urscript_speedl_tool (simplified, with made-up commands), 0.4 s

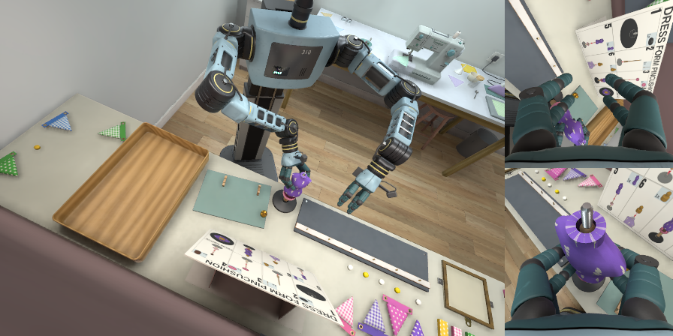R 303 758 403, 33 64 -69, -90 0 -43, 43, tips 19 -31 131, 19 29 131, -19 29 131, -19 -27 131. L 430 655 286, -40 77 -50, -53 -64 -55, 44, tips 18 30 131, 19 -31 131, -19 -30 131, -19 30 131. Base. Camera 937, 14 85 51, 99 -16 0

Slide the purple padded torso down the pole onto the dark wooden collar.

right: speedl(in_tool([0.000, 0.000, 0.000, 0.00, 0.00, 0.00]), a=5)
right: rq_move(152)
right: set_thumb([-0.001, -0.035, 0.006])
right: set_index([-0.003, 0.039, 0.007])
right: set_middle([-0.003, 0.043, 0.009])
right: set_ring([-0.003, -0.033, 0.005])
left: speedl(in_tool([0.000, 0.000, 0.000, 0.00, 0.00, 0.00]), a=5)
left: rq_move(153)
left: set_thumb([0.000, 0.000, 0.000])
left: set_index([0.000, 0.000, 0.000])
left: set_middle([0.000, 0.000, 0.000])
left: set_ring([0.000, 0.000, 0.000])
set_base([0.000, 0.000, 0.000])
